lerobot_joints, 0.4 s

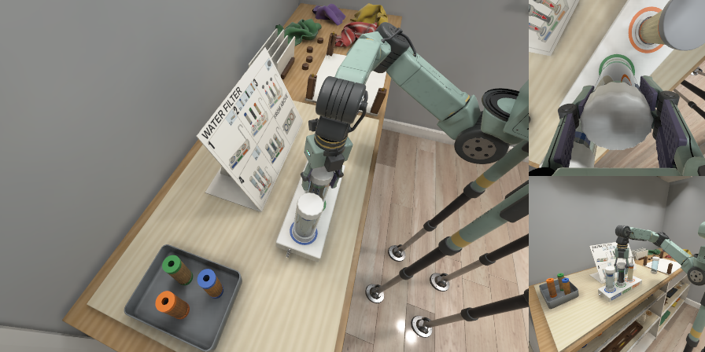R joints 0 113 -76 99 -64 99 139, 499 382 157, 0 0 -100, -57 -82 0, 57. Torso joints 614. Base. Camera 361 744 685, 39 -44 -81, -77 -64 -2
{"j1.pos": 0.5, "j2.pos": 113.4, "j3.pos": -76.0, "j4.pos": 99.5, "j5.pos": -64.4, "j6.pos": 98.9, "j7.pos": 138.9, "grip.pos": 47, "t1.pos": 613.7, "forward.pos": 0.0, "left.pos": 0.0, "turn_left.pos": 0.0}

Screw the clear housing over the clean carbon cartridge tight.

{"j1.pos": 0.3, "j2.pos": 113.2, "j3.pos": -75.9, "j4.pos": 99.7, "j5.pos": -64.6, "j6.pos": 98.9, "j7.pos": 140.2, "grip.pos": 58, "t1.pos": 613.7, "forward.pos": 0.0, "left.pos": 0.1, "turn_left.pos": 0.0}
